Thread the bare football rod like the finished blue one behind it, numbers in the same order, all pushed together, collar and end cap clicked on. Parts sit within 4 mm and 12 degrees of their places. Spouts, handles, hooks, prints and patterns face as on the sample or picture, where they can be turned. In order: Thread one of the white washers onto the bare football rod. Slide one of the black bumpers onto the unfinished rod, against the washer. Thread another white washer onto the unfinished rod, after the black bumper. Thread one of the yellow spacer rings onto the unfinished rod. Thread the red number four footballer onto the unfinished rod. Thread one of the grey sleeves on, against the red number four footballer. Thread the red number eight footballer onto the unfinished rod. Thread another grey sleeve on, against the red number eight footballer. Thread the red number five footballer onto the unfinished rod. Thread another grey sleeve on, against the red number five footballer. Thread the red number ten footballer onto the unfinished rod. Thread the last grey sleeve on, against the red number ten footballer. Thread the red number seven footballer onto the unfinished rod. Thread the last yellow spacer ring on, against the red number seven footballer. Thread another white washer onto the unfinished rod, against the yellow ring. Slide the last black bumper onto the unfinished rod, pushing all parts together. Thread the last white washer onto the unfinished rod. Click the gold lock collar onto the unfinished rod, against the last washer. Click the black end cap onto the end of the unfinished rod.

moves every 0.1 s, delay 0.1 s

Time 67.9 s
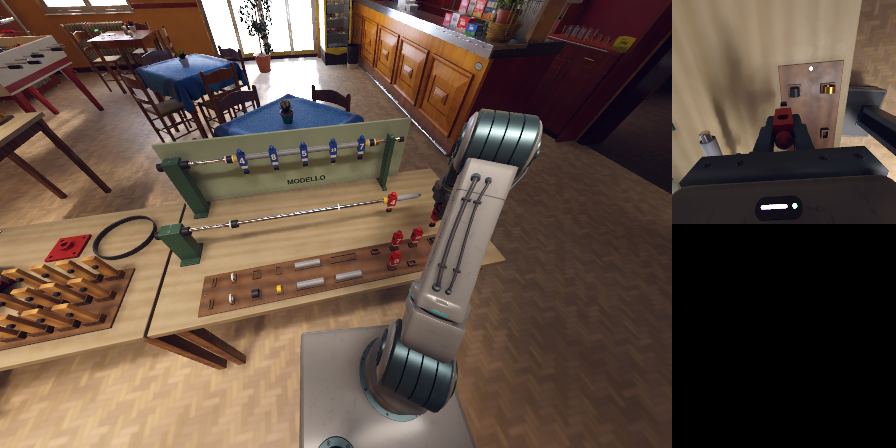C549 R595654402500600500522500402024e561548335

R497506551
R496506549
R495505541
R496503529
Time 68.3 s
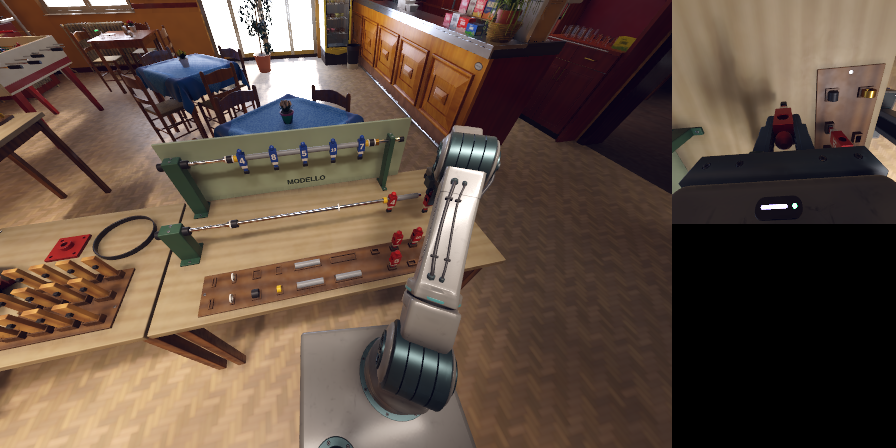C549 R593656422500600500522500402024e561564347

R498501517
hold
hold
hold
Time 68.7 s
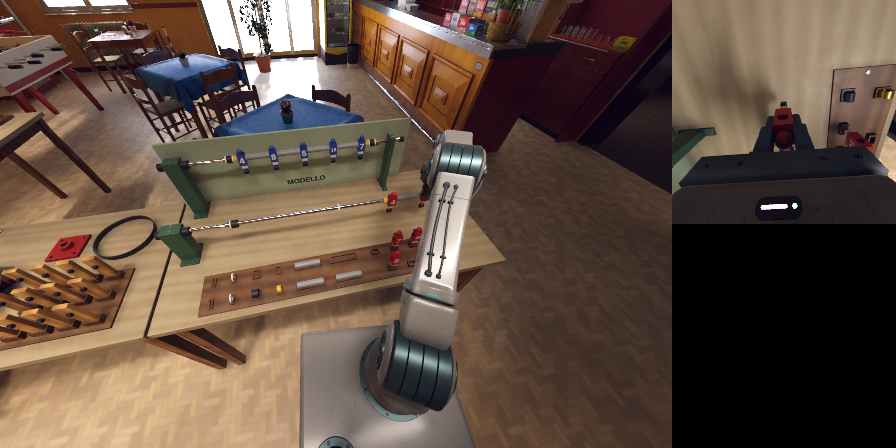C549 R593657426500600500522500402024e561568350

hold
R495500499
R488499498
R482499496e494489496
